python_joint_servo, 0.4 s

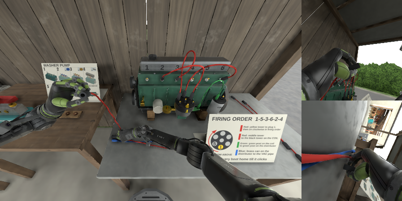R joints 45 0 -78 56 -73 23 37, 496 204 27, 69 53 -50, -64 77 -7, 18, tips 15 28 125, 24 59 126, 6 63 125, -10 41 66, -22 39 59. L joints 72 86 -86 117 41 62 88, 352 209 487, -13 -99 5, -51 3 -86, 14, tips 16 -32 124, 25 -60 126, 5 -61 125, -10 -43 56, -22 -42 51. Torso joints 400. Base. Head 0 41. Camera 106 3 677, 75 0 -66, 0 -100 0
right.servo_j([0.792, 0.004, -1.361, 0.975, -1.273, 0.401, 0.642])
right.gripper.move(0.018)
right.move_thumb(0.015, 0.028, 0.125)
right.move_index(0.024, 0.059, 0.126)
right.move_middle(0.006, 0.063, 0.125)
right.move_ring(-0.010, 0.041, 0.066)
right.move_little(-0.022, 0.039, 0.059)
left.servo_j([1.257, 1.495, -1.507, 2.036, 0.719, 1.085, 1.531])
left.gripper.move(0.014)
left.move_thumb(0.016, -0.032, 0.124)
left.move_index(0.025, -0.060, 0.126)
left.move_middle(0.005, -0.061, 0.125)
left.move_ring(-0.010, -0.043, 0.056)
left.move_little(-0.022, -0.042, 0.051)
torso.move(0.400)
base.move(0.000, 0.000, 0.000)
head.move(0.000, 0.720)

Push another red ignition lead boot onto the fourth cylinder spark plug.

right.gripper.move(0.001)
right.move_thumb(0.016, 0.036, 0.124)
right.move_index(0.023, 0.058, 0.125)
right.move_middle(0.006, 0.059, 0.124)
right.move_ring(-0.010, 0.041, 0.063)
right.move_little(-0.021, 0.039, 0.056)
left.gripper.move(0.000)
left.move_thumb(0.018, -0.052, 0.116)
left.move_index(0.023, -0.049, 0.122)
left.move_middle(0.005, -0.053, 0.122)
left.move_ring(-0.010, -0.042, 0.056)
left.move_little(-0.021, -0.041, 0.051)
